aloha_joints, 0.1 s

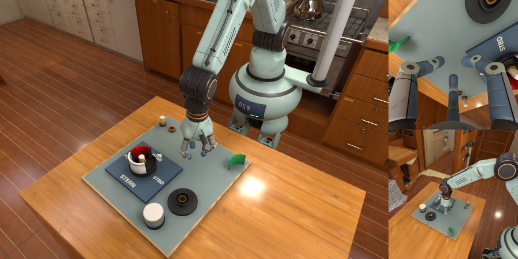R joints -4 33 93 -4 49 74, 526 22 111, -1 -5 -100, 38 -92 4, 34, tips 0 -25 147, 21 13 146, -21 13 146. Torso joints 304. Base. Camera 974 342 713, -59 -43 -68, -59 81 0
[-0.064, 0.567, 1.627, -0.071, 0.864, 1.289, 0.24, 0.000, -0.025, 0.147, 0.021, 0.013, 0.146, -0.021, 0.013, 0.146, 0.304, 0.000, 0.000, 0.000]

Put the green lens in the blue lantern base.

[-0.111, 0.514, 1.751, -0.053, 0.790, 1.653, 0.24, 0.000, -0.026, 0.147, 0.022, 0.013, 0.146, -0.022, 0.013, 0.147, 0.304, 0.000, 0.000, 0.000]
